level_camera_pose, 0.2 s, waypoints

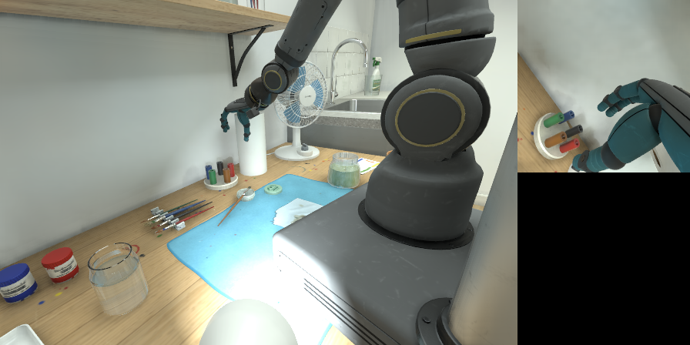R -73 149 654, -14 93 35, -79 -32 53, 59, tips 13 3 105, 20 72 105, 5 76 105. Base. Camera 1128, -2 39 92, 100 6 0
R482537414486593535421468553059t500500500i500500500m500500500 B500500500

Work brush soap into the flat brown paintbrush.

R476558404492598519410485541016t500523500i500480500m500480500
